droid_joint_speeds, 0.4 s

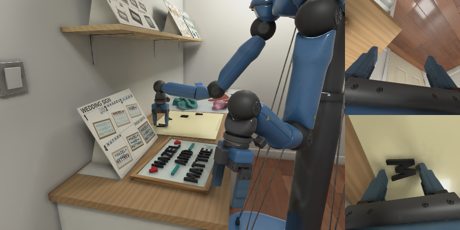R joints 16 29 69 0 -98 -89, 590 -363 26, 1 0 -100, -96 29 -1, 63. L joints 37 0 124 0 -112 -19, 374 435 108, 17 12 -98, -30 95 6, 94. Torso joints 677. Base. Camera 501 944 463, 1 -96 -28, -100 -1 -2

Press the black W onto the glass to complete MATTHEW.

[0.00, 0.01, -0.04, -0.01, 0.02, 0.00, 0.58, 0.00, 0.00, 0.00, 0.00, 0.00, 0.00, 0.00, 0.000, 0.000, 0.000, 0.000]
